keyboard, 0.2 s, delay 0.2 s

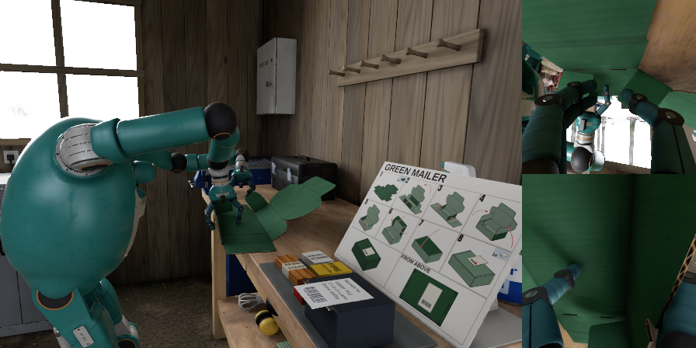R -125 362 1158, 8 99 13, -97 11 -20, 74, tips 0 -47 145, 12 44 146, -12 44 146. L -80 307 1363, 3 61 -79, 100 0 3, 32, tips 0 25 146, 12 -24 147, -12 -24 147. Base. Camera 375, 0 16 99, 100 -1 0

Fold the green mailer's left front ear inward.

R> x15 L> a2 f7 w2 k1 j1
